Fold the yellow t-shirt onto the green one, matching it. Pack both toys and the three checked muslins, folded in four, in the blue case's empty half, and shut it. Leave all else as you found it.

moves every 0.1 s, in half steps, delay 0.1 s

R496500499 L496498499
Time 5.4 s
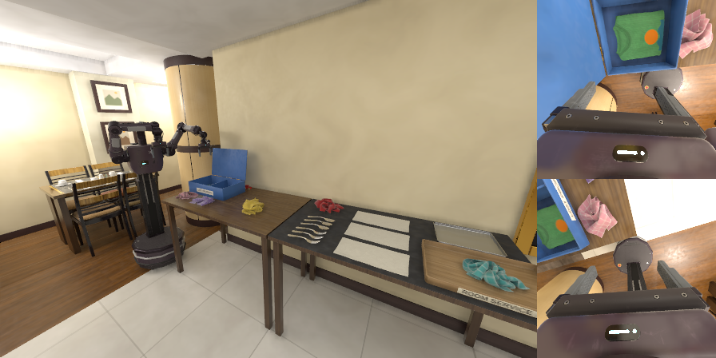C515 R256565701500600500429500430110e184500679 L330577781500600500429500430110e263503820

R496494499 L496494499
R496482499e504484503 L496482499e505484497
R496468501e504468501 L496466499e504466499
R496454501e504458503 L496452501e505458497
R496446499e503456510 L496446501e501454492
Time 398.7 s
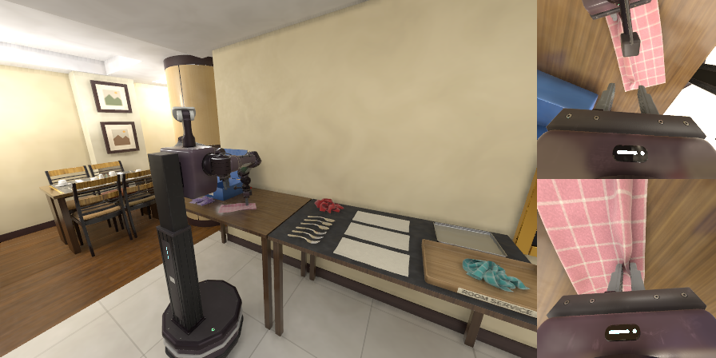C515 R449662645500600507489493599013e470555578 L410626646510599498476500403041e333531647

hold
hold
R501498496502500500494
R501498496500500500494
R501498496500500500494
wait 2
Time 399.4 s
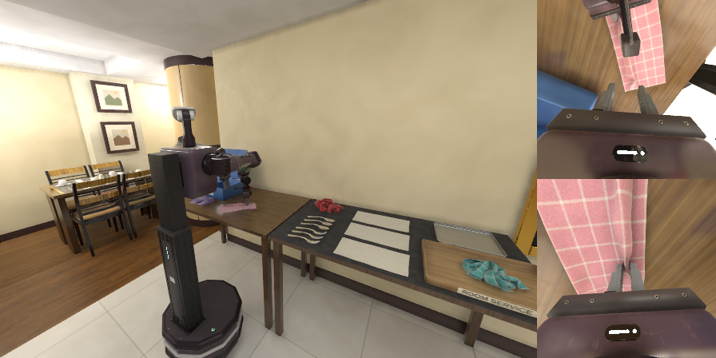C515 R449662645500600507489493599011e470555578 L410626646510599498476500403041e333531647

hold
hold
hold
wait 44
R499482494
R499464490
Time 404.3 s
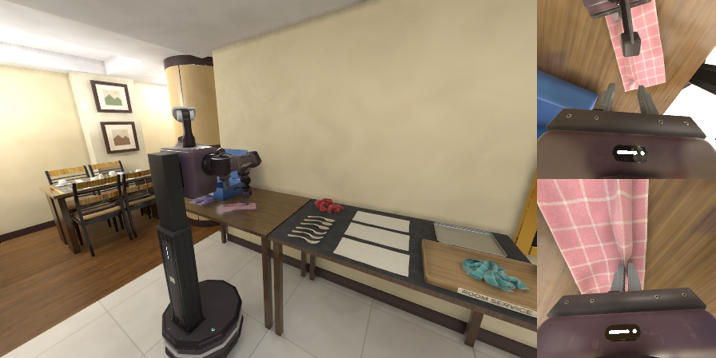C515 R449661645500600507489493599005e471554578 L410626646510599498476500403041e333531647

R502454488500500500495
R502454486
R504454488
R502458488
R501474492
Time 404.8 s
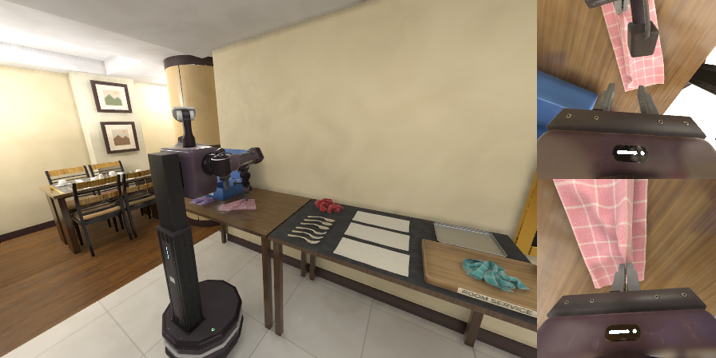C515 R449649642500600507489493599002e475547575 L410626646510599498476500403041e333531647

hold
hold
hold
hold
hold
R500504500510500501500
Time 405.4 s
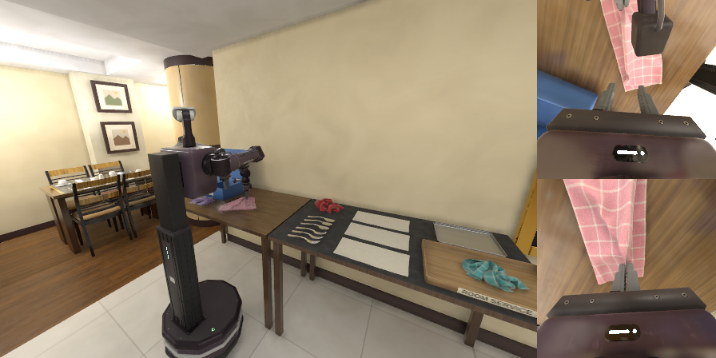C515 R449647642500600507489493599002e475546574 L410626646510599498476500403041e333531647

R499512504522500503500
R499514506526500504500
R499512506524500503500e530508476
R497512506524500503500e525510479
R497514506524500503500e525518479
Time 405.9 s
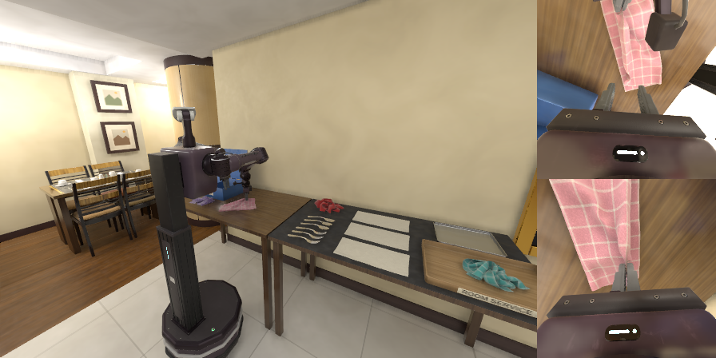C515 R449651644497597526489474596002e484549568 L410626645510599498476500403041e333532647

R497516504e512516489
R498522498504500501500
R498522500502500500500
R498524498 L500498498
R499524496
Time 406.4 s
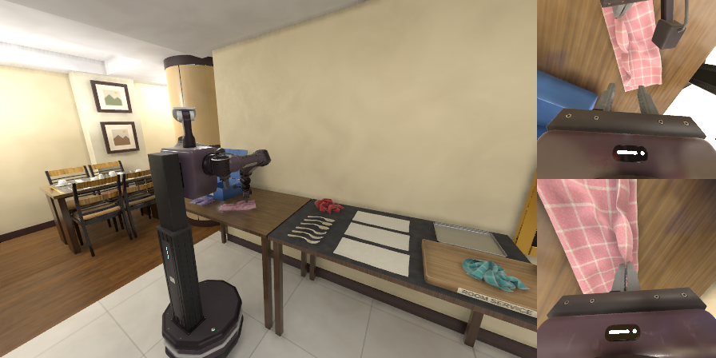C515 R448657645496594534489466593002e485553567 L410626646510599498476500403041e333531647

R499522496
R498514498
R500502498
hold
hold
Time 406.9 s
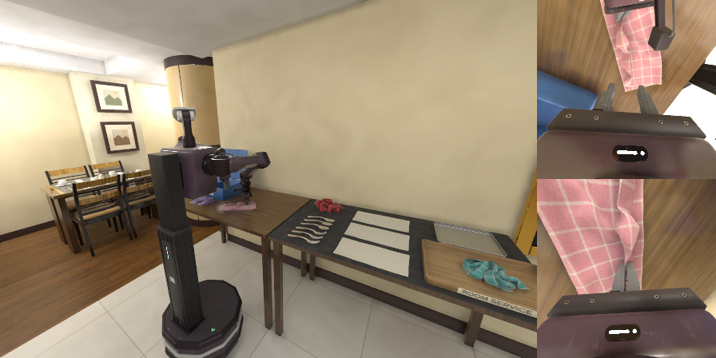C515 R448660645496594534489466593002e485555567 L410626646510599498476500403041e333531647

hold
R500498500500500500515
R500496502500500500533
R500494502
R500488502498500500535
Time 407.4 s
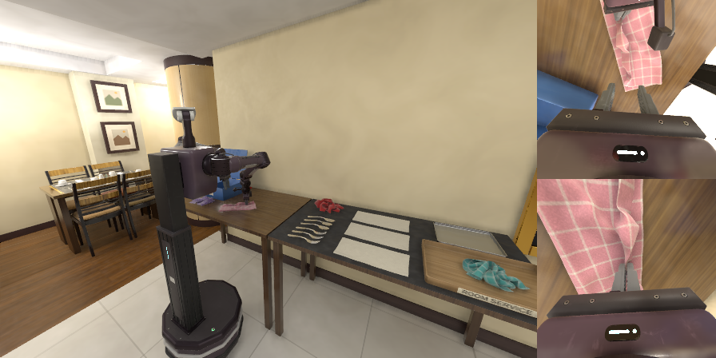C515 R448660645496594534489466593007e484555568 L410626646510599498476500403041e333531647

R503468494486500498500
R510448487472500496511
R512440484464500495500
R508440483466500495500
R506462489478500497500
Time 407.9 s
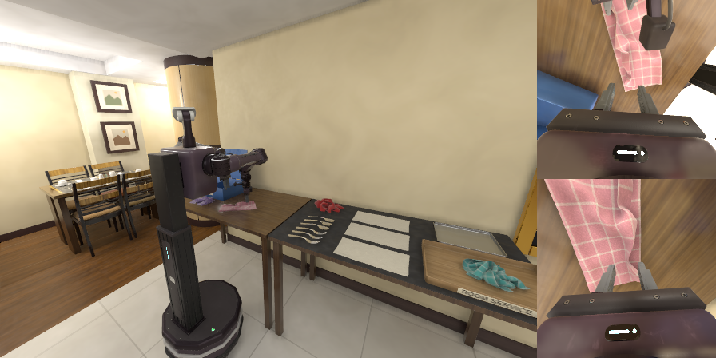C515 R450649643499599513489487598040e477547573 L410626646510599498476500403041e333531647

R503486494e482490512
Re493498505
hold
hold
R508496485500516502500 L514504502500512500500
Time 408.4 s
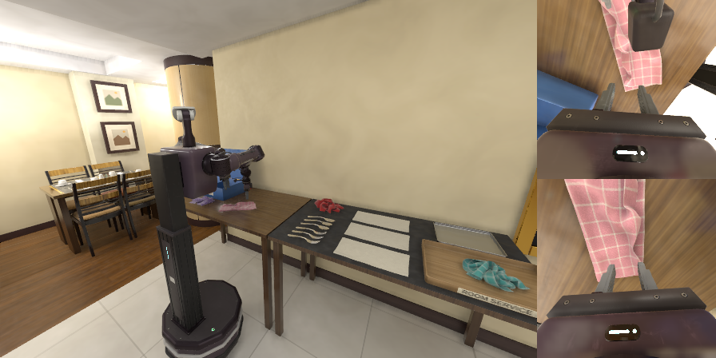C515 R450646642499600507489493599040e476545574 L410626646510599498476500403041e333531647

R513492476499530506500 L527508506500522500500
R518490472499534506500 L535510507500526500500
R520492470497534506500 L535508507500526498500
R518492472497532506500 L533508507500526498500
R516492472499532506500 L531510506500526500500
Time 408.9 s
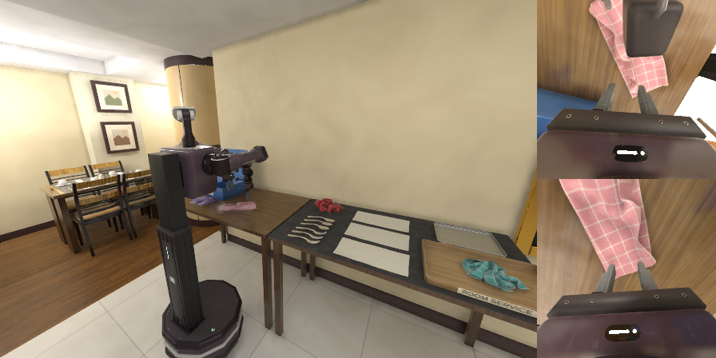C515 R454644636497600506517495598040e484546568 L418628648510599495456500410041e343532648

R516490472499534506500e523500477 L531510506500526500500
R518490472497534506500 L531510506500526498500
R516490472497532504500 L531508506500526498500
R516492472497532504500 L531508508500526500500
R516492474497534506500 L533510509500526500500
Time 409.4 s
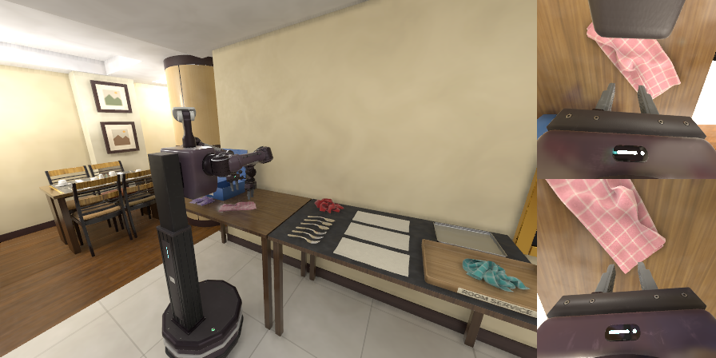C515 R459642629494600506547497588040e491547560 L427632650509599492435500424041e353533647

R516494474499534506500 L533510507500526498500
R509502481499532504500 L534516505500524498500
R501510490500532502500 L534522503500524500500e556510485
R499514494500532500500 L536524503500526500500
R499514494500534500500 L538524503500526498500
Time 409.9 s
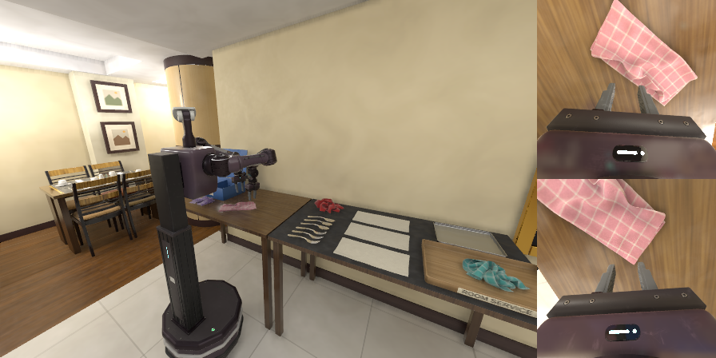C515 R461643625492599508573500568040e495550555 L437637652506599490418499443041e367535643

R499512494500534500500 L536524501500526498500
R499512494502532500500 L534524503502526500500
R499512492502532500500 L536524503502526500500
R499514492500534500500e500510500 L536524501500526500500e556540473
R499514494500534500500 L536524503500526500500e557548469
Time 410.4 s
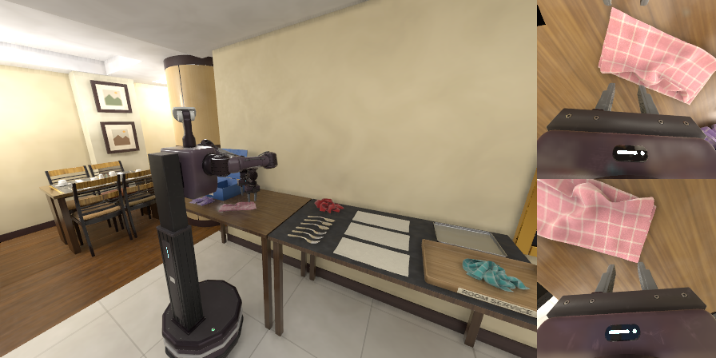C515 R462647623495599511591500541040e496554553 L448644653504599488406500466041e381542637

R499514494500532500500 L536526503500524498500e555550467
R499514494500532500500 L534524503500524498500e556552457
R499512494502532500500 L530522502500524500500e562554448
R499506496502520500500 L518512500502516500500e540534459
L505502497e517516482
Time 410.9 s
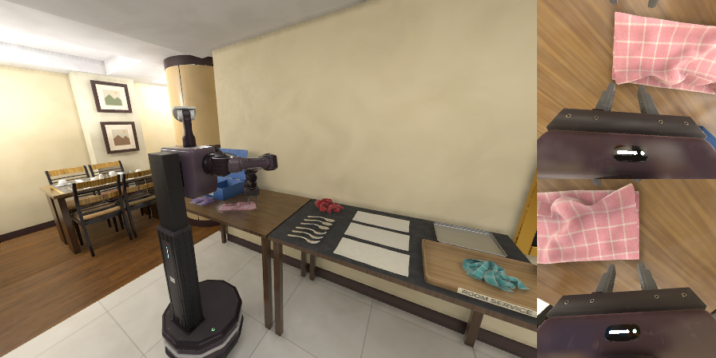C515 R462651622498599512599500512040e497557552 L458651654501599487401499488041e394553627

L496496499
hold
hold
hold
L492498497
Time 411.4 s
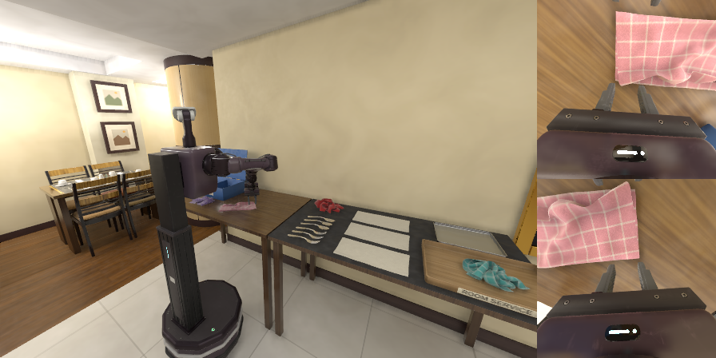C515 R462651622498599513599500511040e497557552 L458651655501599488401500489041e394553627

R496498499 L490498499
L490498499
hold
hold
hold
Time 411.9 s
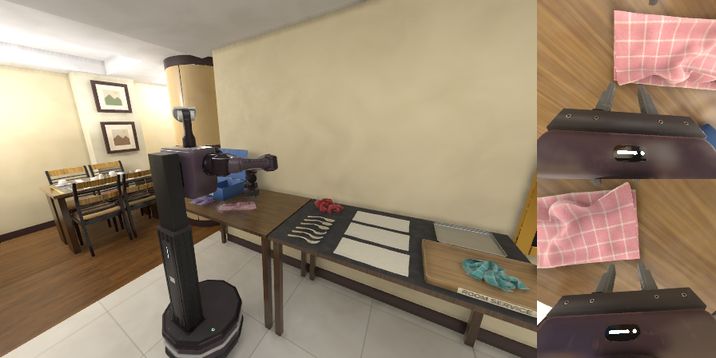C515 R462651622498599513599500511040e496557553 L457651655501599488401499489041e393553628

R498528516 L492528485
R498554530 L489552474
R497544522 L491544481
R499520508 L495520495
R498510498 L494510497
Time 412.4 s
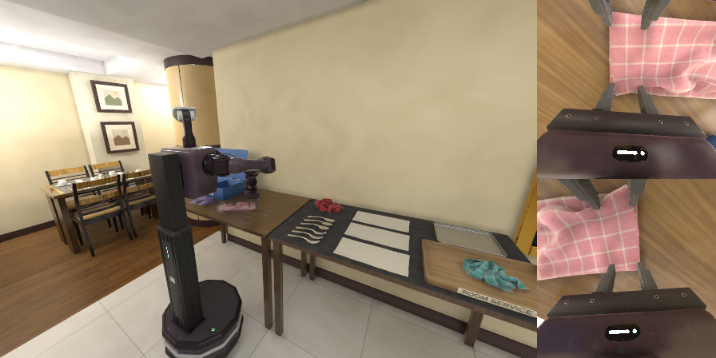C515 R462659627498599512599500511040e493562557 L456659652501599488401499489041e393558627

R497510495 L495510495500500498497
R498510498 L497510495
R498510500 L496512497
L494512497500500500496
hold
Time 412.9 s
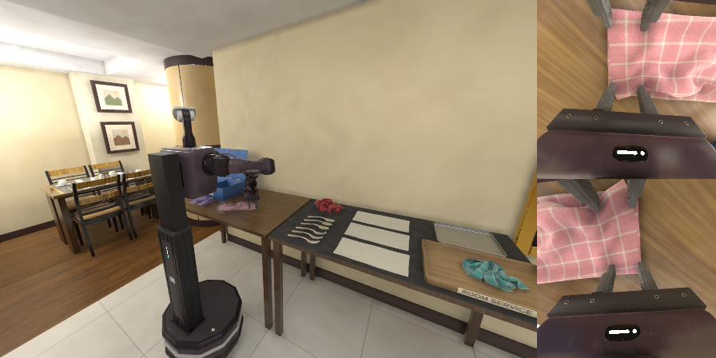C515 R462662626498599512599500511040e493563557 L456663651501599488401500489037e393560627

L494498497500500500503
hold
hold
hold
hold
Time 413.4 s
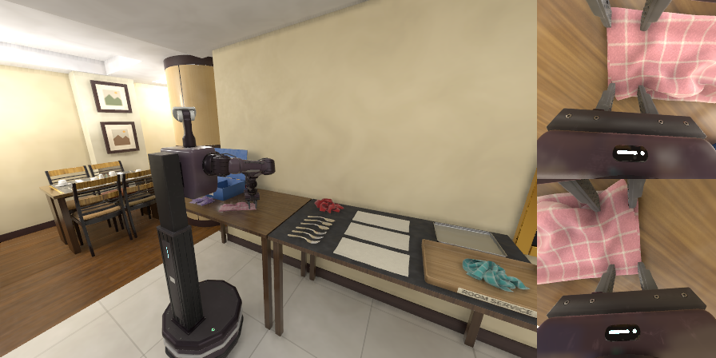C515 R462662626498599513599500511040e493563557 L456663651501599488401500489040e393560627

hold
R498500500 L496500497
R498502500
hold
R498500498
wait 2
R498500498500500500494 L496502497500500500494
hold
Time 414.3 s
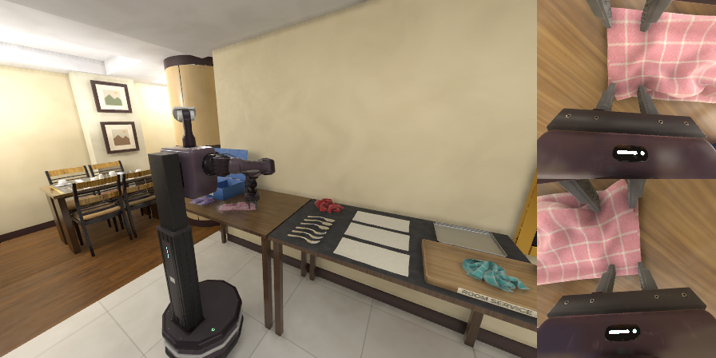C515 R462663627498599513599500511040e493564557 L456663651501599488401500489040e394560626

L494500497
hold
hold
hold
R498500500500500500497 L496500497500500500497
hold
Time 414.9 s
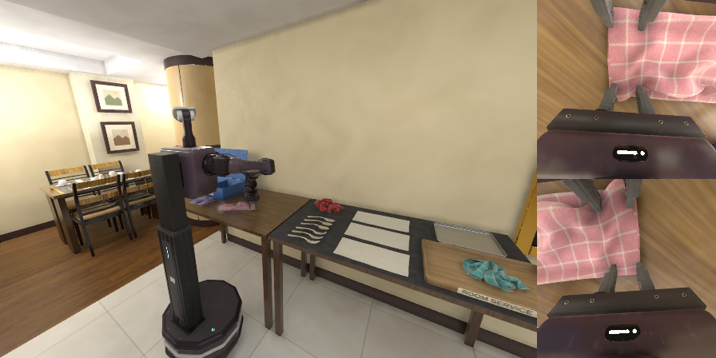C515 R462663626499599513599500511031e492564557 L456663651501599488401500489031e394560626

hold
hold
R498500500500500500496 L494500499500500500496
hold
hold
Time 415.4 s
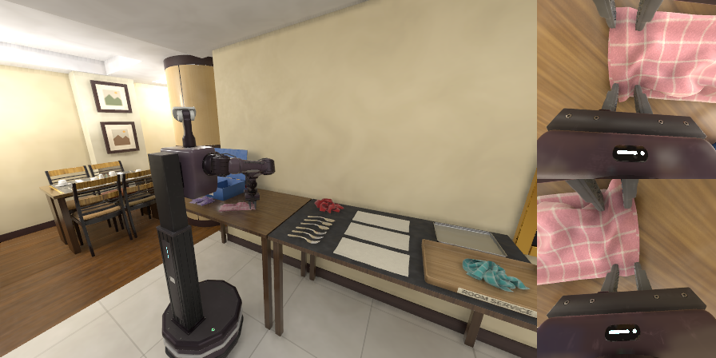C515 R462663627499599512599500511027e492564557 L456663652501599488401499489027e394560626

hold
R498500498500500500495 L494500497500500498495
hold
hold
L496500497
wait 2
R498500500500500500497 L496500497500500500497
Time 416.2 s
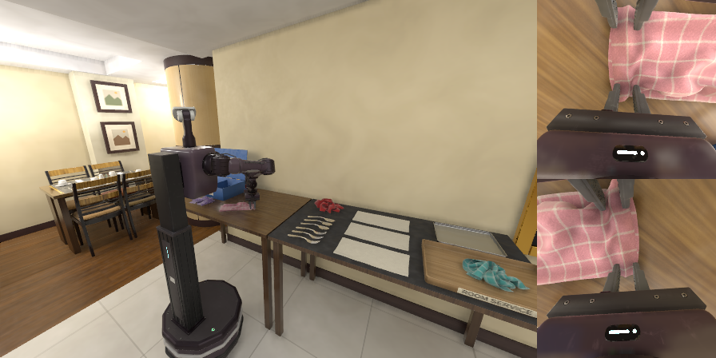C515 R462663626499599512599500511022e492564557 L456663652502599488401500489022e393560627

hold
hold
hold
hold
hold
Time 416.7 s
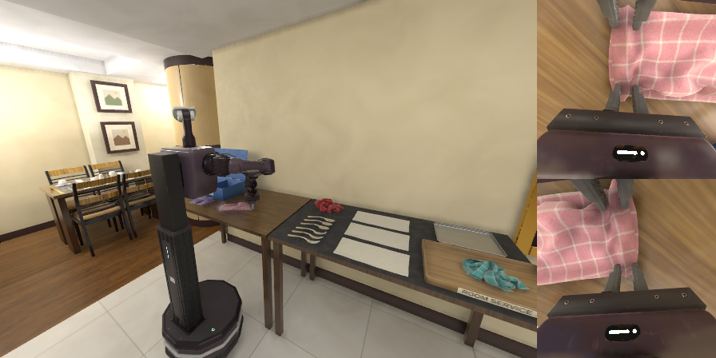C515 R462663627498599512599500511019e492564557 L456663652501599488401500489020e393560627

R498500498500500500496 L496500497500500500496
hold
hold
hold
R498500500500500500496 L496500497500500500496
hold
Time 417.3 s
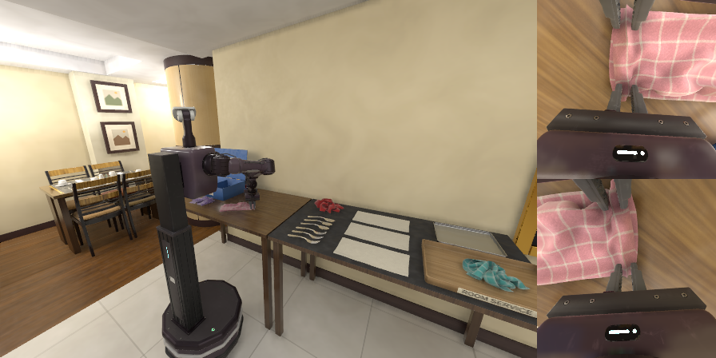C515 R462663626498599512599500511012e492564557 L456663651501599488401500489013e394560626

hold
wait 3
R498500498500500500494 L494500497500498500493
R498500498500500500494 L494500497500498500493
R498500500500500500494 L496500499500500500493
hold
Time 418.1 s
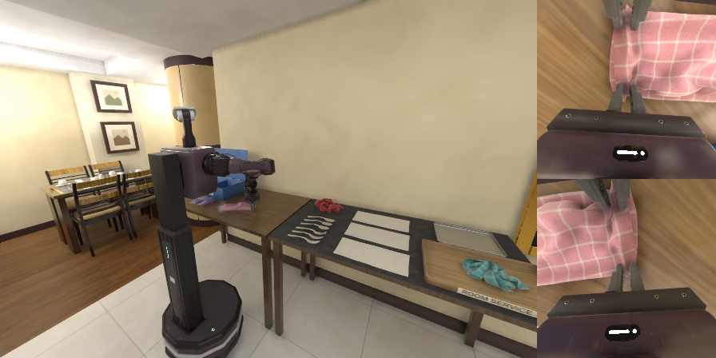C515 R462663627498599512599500511012e492564557 L456663652501599488401499489010e394560626

L496500497500500498495
L494500497500500498495
R500500498 L494500497500500500500
hold
R498500498500500500490
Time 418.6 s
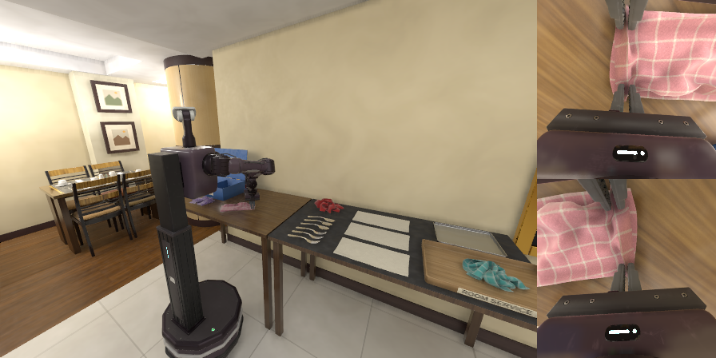C515 R462663627498599512599501511005e493564557 L456663652501599488401500489008e394560627

hold
hold
hold
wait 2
R498480498 L494482497
R494462497 L492464497
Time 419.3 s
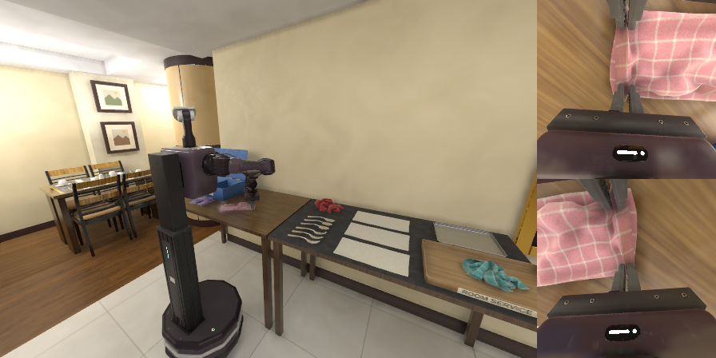C515 R462662626498599512599501511004e493563557 L456662651501599488401500489008e393559628

R492454499 L490454499e488480513
R492454499 L488454496e488482511
R492454499 L488454496
R494458499 L490458497
R496476497 L494474497
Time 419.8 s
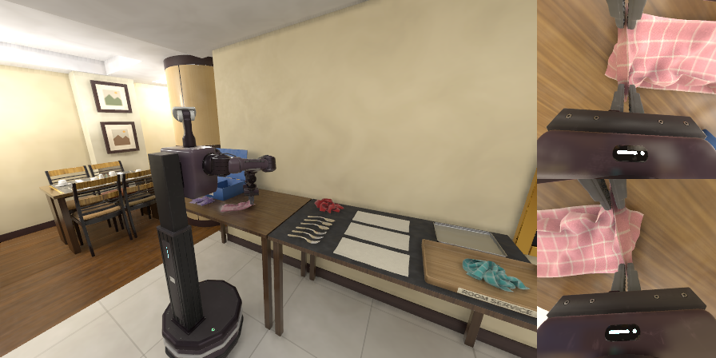C515 R460650626498599513599501511004e494558556 L455650651501599488401500489008e388551633

hold
R498498500
hold
hold
hold
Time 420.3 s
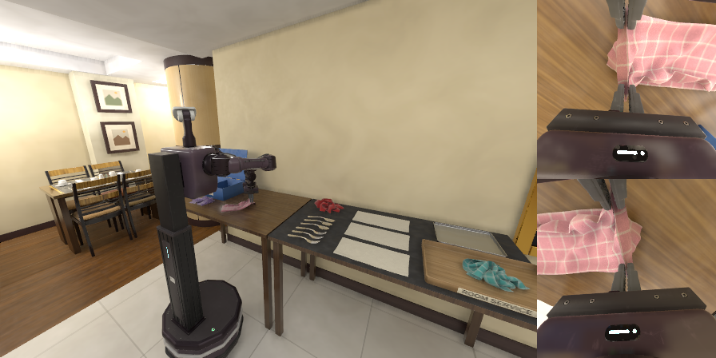C515 R460648626498599512599501511004e494557556 L455648651501599488401500489008e388550632

R486470496500500498500e494478511 L482470496500500498500
R472440496501500496500e492464515 L469440494
R464430495501500496500e492464513 L462428495501500496500
R465430493501500496500 L464432495501500496500
R467432493499500496500e479432519 L467434493
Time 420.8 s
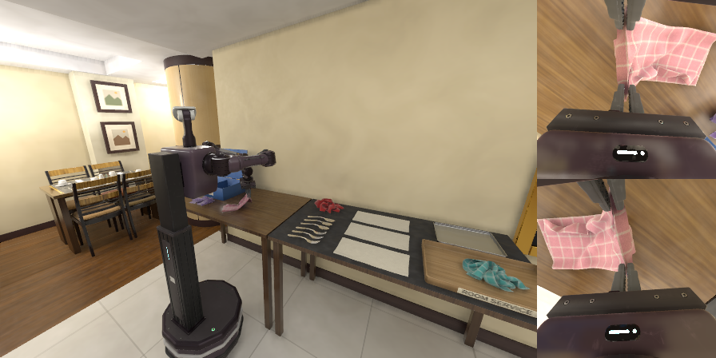C515 R454634626501599513599498511004e493549558 L448634651504599489401503489008e376540640

R470434496e473414519 L469434494498500498500
R471432494500500498500e475420509 L466432495499500496500
R473432494501498496500e473424504 L471430494
R493434495501490494500e477424493 L485434490500490498500
R517438494501482496500e489436478 L503438490503482496500e487468494
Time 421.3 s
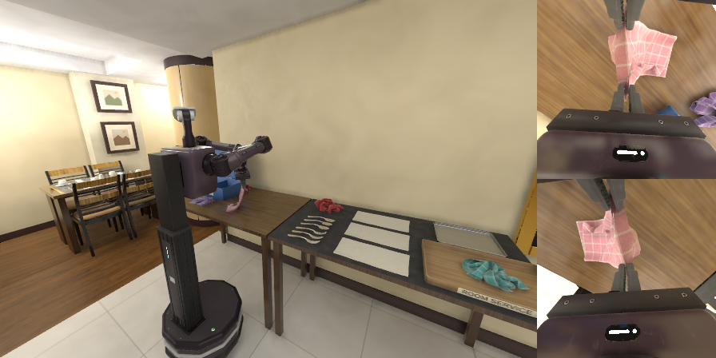C515 R447616625504599513599494514004e487526559 L441616649508599489401506486008e364530643

R529438496501478496500 L512438489503478494500e491460489
R529438496503478494500 L512438489501478494500
R527438498503478494500e498464473 L510438489501478494500
R525438497501476494500e488452472 L509438491501478496500e498466486
R525438497501478494500e488456472 L507438491503478496500e498462482
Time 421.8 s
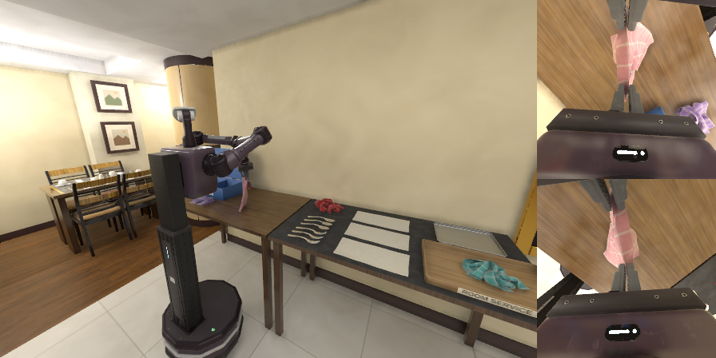C515 R455599624506599516593489535004e486513550 L444599647515599493407511465008e360520640

R524438499503478494500e491468475 L507438491503478494500e496470485
R524440513503472494500e490476486 L504440501503472494500e494468483
R522442531503468496500e484478500 L500442512503468496500e496468483
R517444539503466496500 L497444520503468496500e498470482
R517444539503466496500 L497446520503466496500e501466478
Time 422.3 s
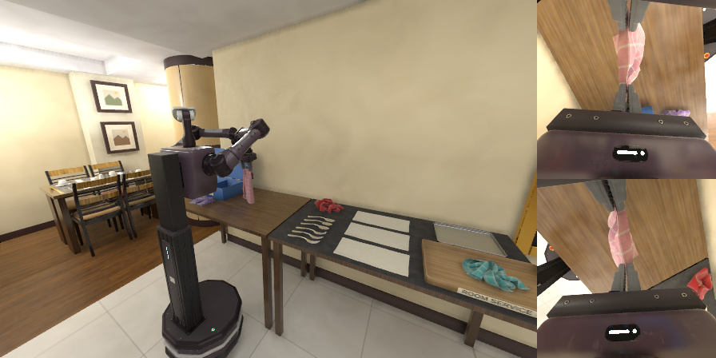C515 R462582630505598520579484559004e482505546 L445582649520598500421516442003e357510636

R517442537505466497500 L496444518503466496500e504464474
R516442534505466495500 L498442516505468497500e504466472
R518444533505466495500 L498442516505468497500e507472475
R516448532505470497500 L498446516502468498500e511476475
R509468519502482498500 L497468510500480498500e510486483
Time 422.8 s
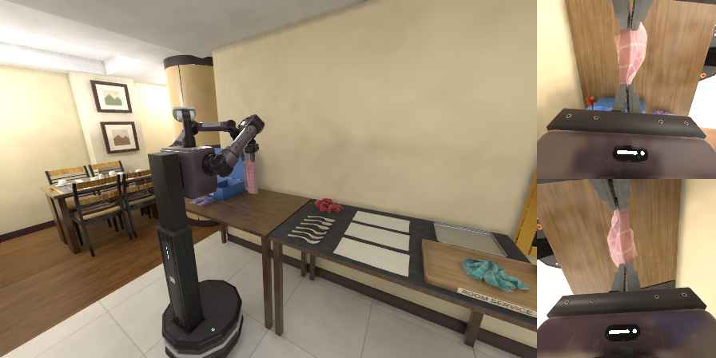C515 R467567640501597524556479580004e475500548 L445567654521597509444520420003e356501629

hold
hold
hold
hold
hold
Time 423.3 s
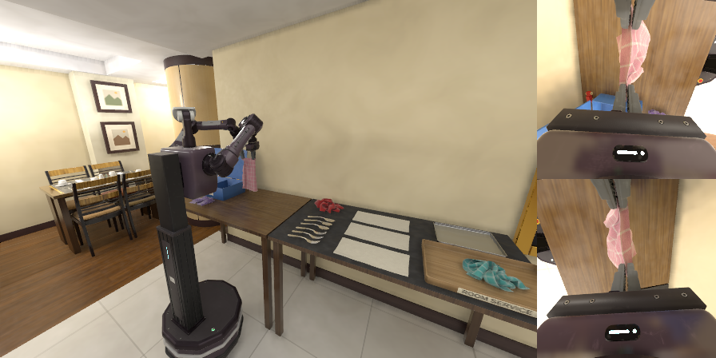C515 R467566641501597524554479581004e474500548 L445566655522597510446521419003e356501628

L498500498
L500500498
hold
hold
hold
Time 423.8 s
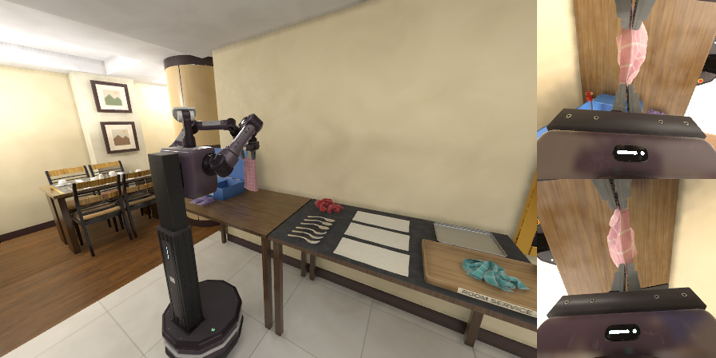C515 R467566641501597524555479581004e474500548 L445566655522597510446521419003e356501628

R498498498
hold
hold
B500502500
B502507500
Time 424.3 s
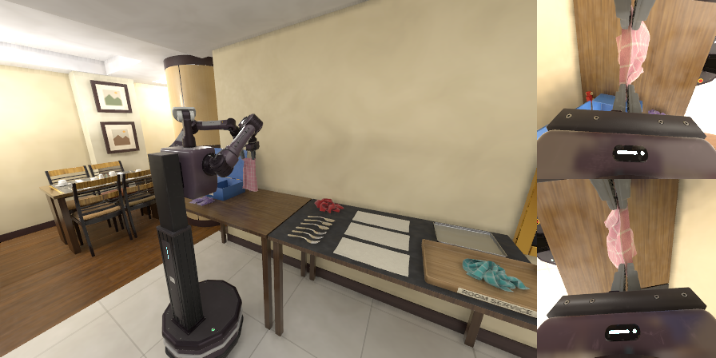C515 R467566641501597524555479581004e474500548 L445566655522597510446521419003e356501628

B504515500
B507524500
B509531500
L491500505 B510538500
B512545500
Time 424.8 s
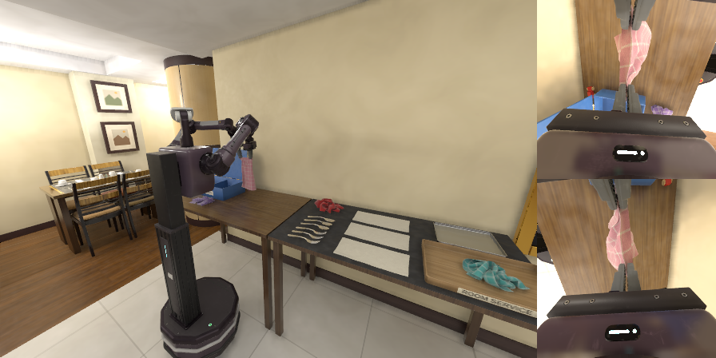C515 R457566653501597524554479581004e464500560 L436566666522597510446521419003e347501639

B514551500
B515555500
B515557500
B516560500
B517562500
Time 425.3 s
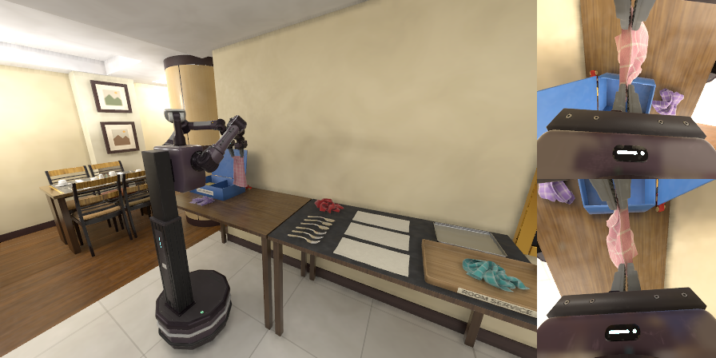C515 R436566677501597524555479581004e443500584 L415566690522597510446521419003e326501663

B517562500
B517560500
B516558500
B515555500
B514551500
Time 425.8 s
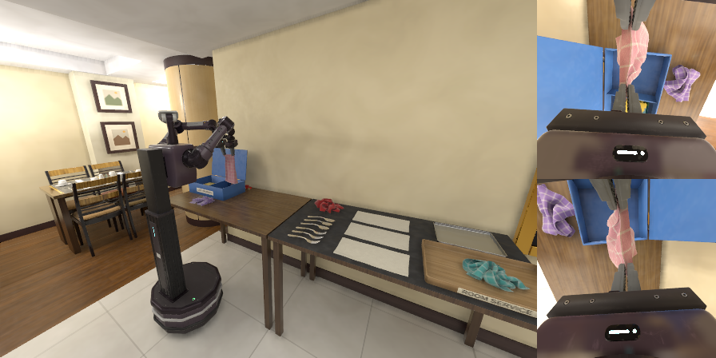C515 R413566703501597524555479581004e421500610 L392566717522597510446521419003e303501690

B512546500
B511540500
B509532500
B507525500
B504517500
